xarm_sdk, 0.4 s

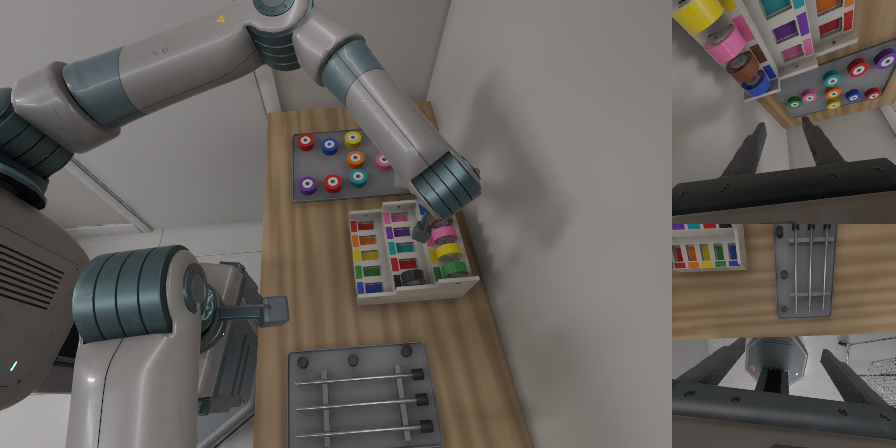R 442 -6 1061, 0 0 -100, 0 -100 0, 128. L 721 377 1009, 7 68 -73, -100 7 -2, 60. Base. Camera 600 -58 1556, -8 47 -88, 99 11 -3
right.set_servo_cartesian([441.8, -5.8, 1061.1, 180.0, 0.1, 0.0])
right.set_gripper_position(850)
left.set_servo_cartesian([720.9, 376.8, 1009.3, -178.3, 42.8, -93.0])
left.set_gripper_position(402)
base.move(0.0, 0.0, 0.0)

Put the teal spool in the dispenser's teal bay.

right.set_servo_cartesian([442.2, -4.7, 1061.0, 179.9, 0.1, 0.0])
left.set_servo_cartesian([641.5, 433.7, 963.1, -178.4, 46.1, -109.4])
